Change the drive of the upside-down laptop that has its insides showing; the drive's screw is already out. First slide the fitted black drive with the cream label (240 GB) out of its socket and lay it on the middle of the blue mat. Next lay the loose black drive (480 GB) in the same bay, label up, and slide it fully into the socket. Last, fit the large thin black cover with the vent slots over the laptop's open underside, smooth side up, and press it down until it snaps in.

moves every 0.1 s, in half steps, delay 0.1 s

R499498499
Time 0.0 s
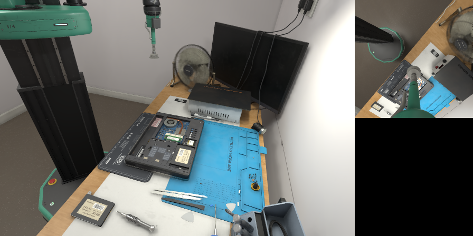C535 R476567464501600500589499546040e423441446

R500500492
R505500479
R512502454
R522504429
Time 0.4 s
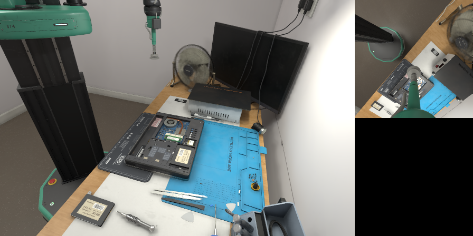C535 R477567460501600500589499546040e424441444

R527506408
R532506398500502497500
R533506394
R532506392
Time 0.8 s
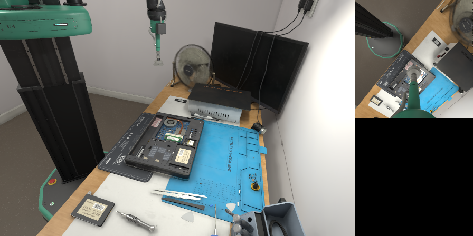C535 R484569439502600500589498545040e428443433

R532506392
R532506392
R532506392499502499500
R533506394
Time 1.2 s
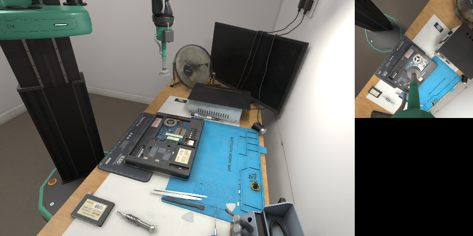C535 R491570416502600500590498544040e432448421

R532506395
R532506395
R531506394497502497500
R533506394
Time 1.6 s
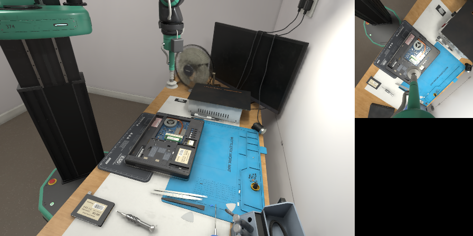C535 R499572394502600500590498544040e435456410

R530506399
R528506406
R520504427
R514502453
